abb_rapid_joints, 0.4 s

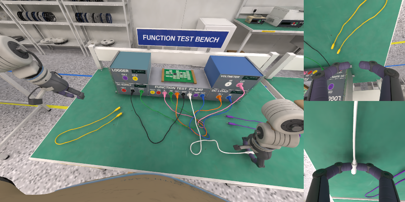R joints 106 49 -137 131 -75 -21 164, 262 -430 860, 3 -34 -94, 100 9 0, 6, tips 0 -12 128, 0 11 129. L joints 142 62 -128 127 -74 9 56, 368 372 1043, 29 -3 -96, 10 99 0, 19, tips 0 18 130, 0 -17 130. Torso joints 517. Base. Camera 97 8 1382, 64 6 -77, 10 -99 0
T_ROB_R: MoveAbsJ [105.6,49.3,-137.2,130.6,-75.2,-21.5,163.8], vmax, fine, tool0;
T_ROB_R: g_MoveTo 5.9;
T_ROB_R: Set_thumb [0.0,-11.8,128.2];
T_ROB_R: Set_index [0.0,10.7,129.0];
T_ROB_L: MoveAbsJ [142.1,62.1,-127.8,127.4,-73.7,8.8,55.9], vmax, fine, tool0;
T_ROB_L: g_MoveTo 18.7;
T_ROB_L: Set_thumb [0.0,18.2,129.9];
T_ROB_L: Set_index [0.0,-17.1,130.4];
Set_torso [517.2];
Set_base [0.0,0.0,0.0];

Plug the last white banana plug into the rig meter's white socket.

T_ROB_R: MoveAbsJ [121.2,57.3,-133.1,137.1,-81.7,-10.0,144.5], vmax, fine, tool0;
T_ROB_R: g_MoveTo 0.0;
T_ROB_R: Set_thumb [0.0,-3.3,123.3];
T_ROB_R: Set_index [0.0,-3.8,120.5];
T_ROB_L: g_MoveTo 18.5;
T_ROB_L: Set_thumb [0.0,17.9,129.7];
T_ROB_L: Set_index [0.0,-17.3,130.6];
